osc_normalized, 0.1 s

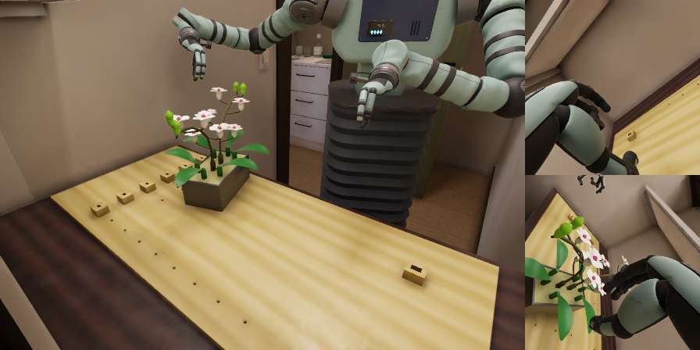R 138 -565 308, 36 -1 -93, 74 61 28, 32, tips 13 17 105, 20 62 105, 5 62 105. L 382 -100 258, 44 -20 -88, -84 24 -48, 39, tips 13 -4 96, 13 -75 97, 5 -36 62. Base. Camera 1007 -193 474, -85 -17 -49, -19 98 -3

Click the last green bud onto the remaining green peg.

[-0.009, -0.048, -0.003, 0.047, 0.027, -0.059, 0.20, 0.000, 0.000, 0.000, 0.000, 0.000, 0.000, 0.000, 0.000, 0.000, 0.000, 0.000, 0.000, 0.000, 0.000, 0.000, 0.03, 0.000, 0.000, 0.000, 0.000, 0.000, 0.000, 0.000, 0.000, 0.000, 0.000, 0.000, 0.000]
